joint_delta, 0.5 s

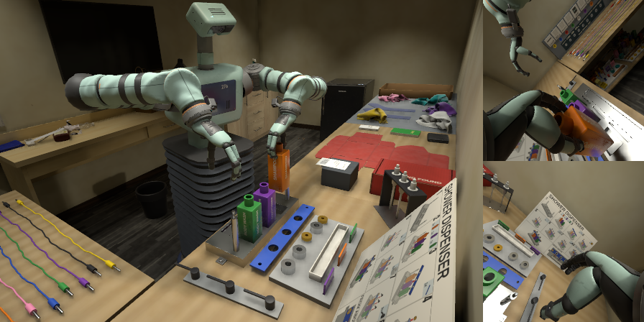R joints 85 84 -69 99 101 -71 54, 566 -332 281, 0 1 -100, 100 8 0, 67, tips 13 0 105, 20 79 105, 6 79 106. L joints 86 29 -59 86 107 -76 16, 497 -79 228, 0 1 -100, -24 97 1, 45, tips 13 -7 105, 20 -64 105, 6 -64 105. Torso joints 255. Base. Camera 1030 -656 544, -71 58 -40, 65 76 -6

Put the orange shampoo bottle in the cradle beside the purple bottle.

R500500500500500500500499t500500500i500500500m500500500 L449483482500436543481485t501479497i499511498m500510497
